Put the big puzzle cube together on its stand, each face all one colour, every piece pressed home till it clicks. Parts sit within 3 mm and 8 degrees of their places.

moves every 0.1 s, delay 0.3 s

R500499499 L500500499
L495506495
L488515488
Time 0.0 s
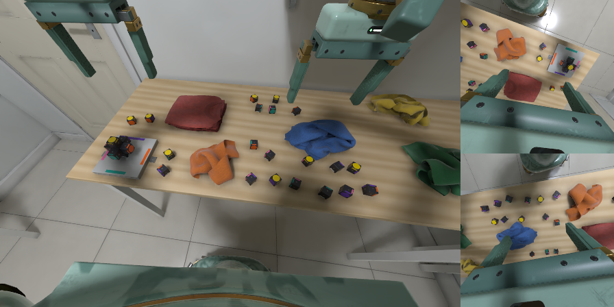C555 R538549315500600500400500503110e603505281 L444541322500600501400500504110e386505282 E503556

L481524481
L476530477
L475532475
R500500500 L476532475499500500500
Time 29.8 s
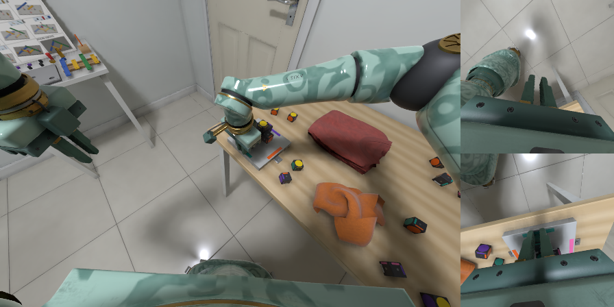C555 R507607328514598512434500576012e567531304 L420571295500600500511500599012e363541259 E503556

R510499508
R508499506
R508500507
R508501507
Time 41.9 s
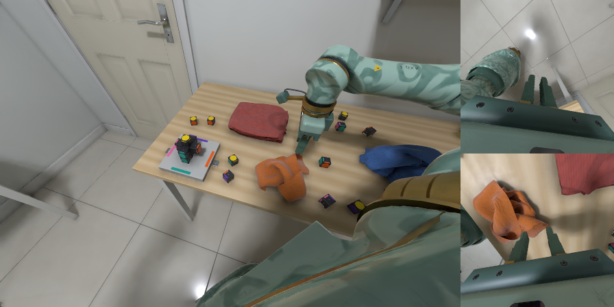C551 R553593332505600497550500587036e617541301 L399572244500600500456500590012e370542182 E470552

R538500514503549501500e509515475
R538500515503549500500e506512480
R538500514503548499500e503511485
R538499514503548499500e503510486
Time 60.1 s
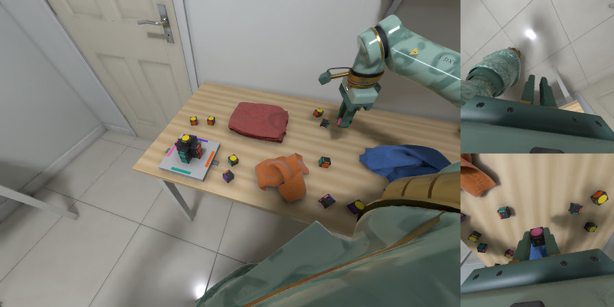C551 R580584347519598498516499599026e620542296 L399572244500600500456500590012e370542182 E470552

R447493475
R447494478499501501500
R445495479499501501500e465478539
R445495481499501501500e460478537
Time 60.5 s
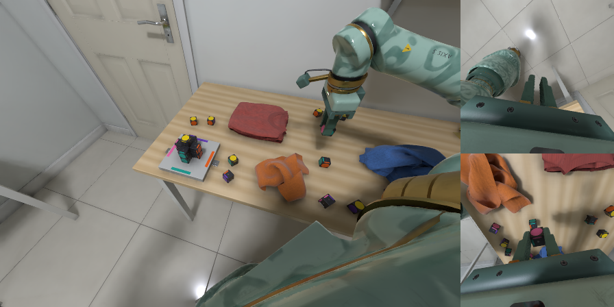C551 R559580333519598498518499598026e613537307 L399572244500600500456500590012e370542182 E470552

R445495483
R444496486499502501500
R442495491
R441495495500501501500
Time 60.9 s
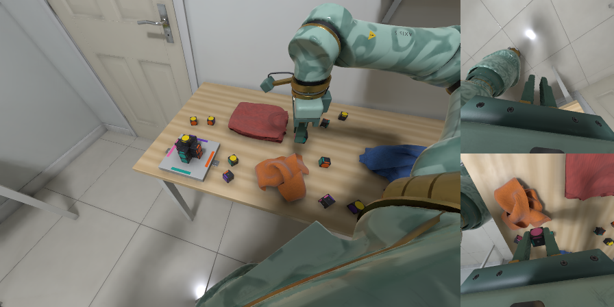C551 R535577324519598497519499598026e595528323 L399572244500600500456500590012e370542182 E470552

R441495498500501501500
R440495499
R441495500500501501500
R440496501500502501500
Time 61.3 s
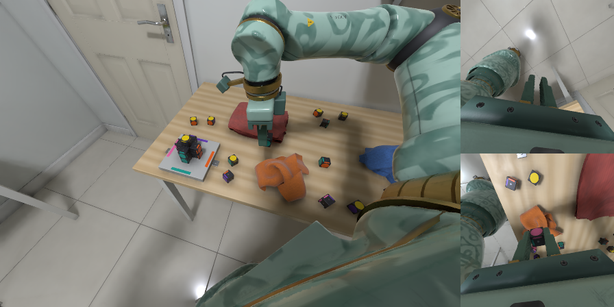C551 R510575320519598497521499598026e569524334 L399572244500600500456500590012e370542182 E470552

R441496504
R441496508500501501500
R441496512500501501500
R442498514500501501500
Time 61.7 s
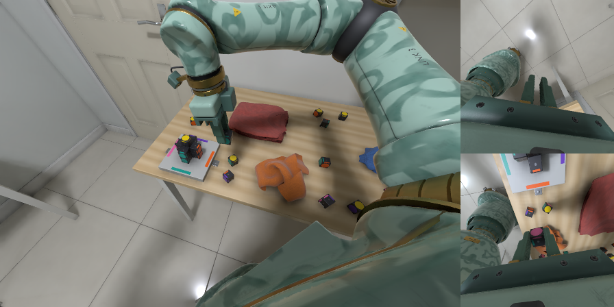C551 R484573320519598496523499597026e543522335 L399572244500600500456500590012e370542182 E470552

R444504516501501501500
R446512517501502501500
R456528515
R467544512501501501500
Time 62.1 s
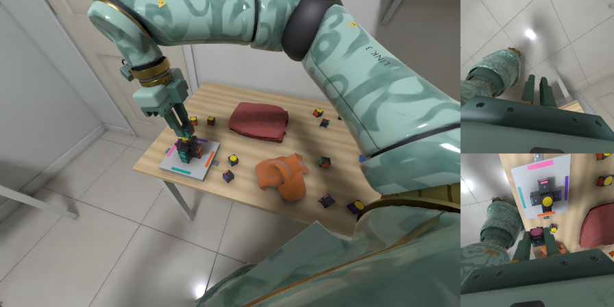C551 R459572325519598495525500597026e519520328 L399572244500600500456500590012e370542182 E470552

R480553509
R489555506501501501500
R494545502
R498531500500501501500
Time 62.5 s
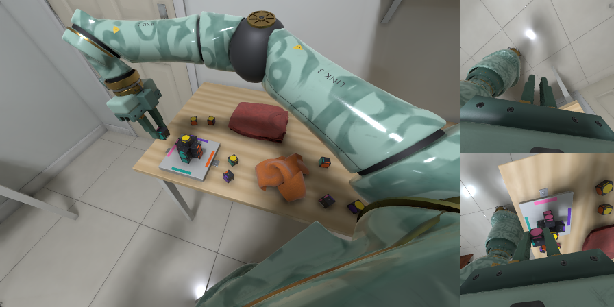C551 R441590331519598495527500596026e503531320 L399572244500600500456500590012e370542182 E470552

R500515500
hold
R500500500
hold
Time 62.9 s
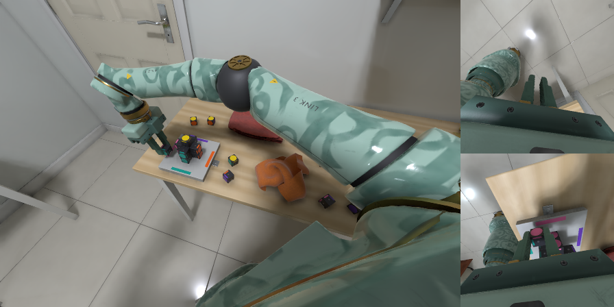C551 R440604332518598495528500596026e501540319 L399572244500600500456500590012e370542182 E470552

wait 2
R505503498501500501500
R509506497
R510506499
R508505499
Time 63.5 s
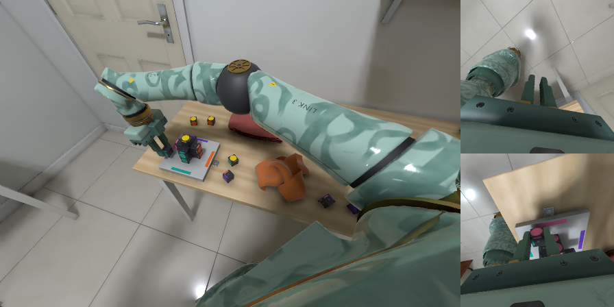C551 R440605332517598495528500596026e502541320 L399572244500600500456500590012e370542182 E470552

R506504499
R504502500
hold
hold
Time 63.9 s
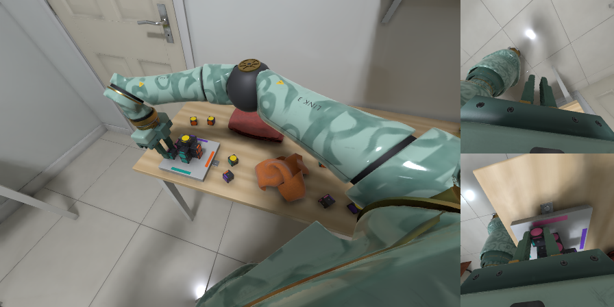C551 R443607331517599496528499596026e506542323 L399572244500600500456500590012e370542182 E470552

hold
R501500500500499500510
hold
hold
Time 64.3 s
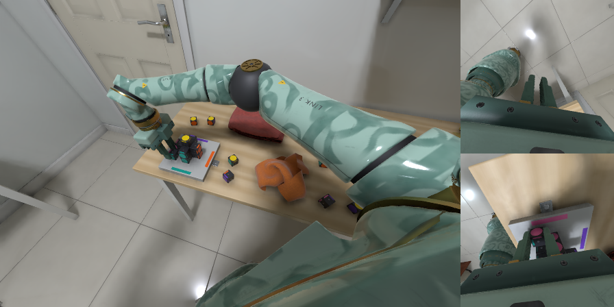C551 R444608331517598496528499596026e506542324 L399572244500600500456500590012e370542182 E470552

R500499499
R493500501
R480501505
R478501505
R487500500500500500500
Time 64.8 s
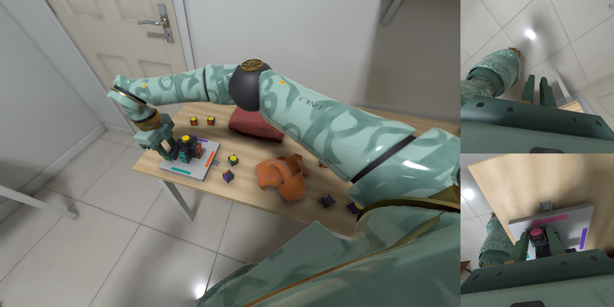C551 R444608332517598496527499596036e505542323 L399572244500600500456500590012e370542182 E470552

R496499492
R499499485
R502498485
R507499490
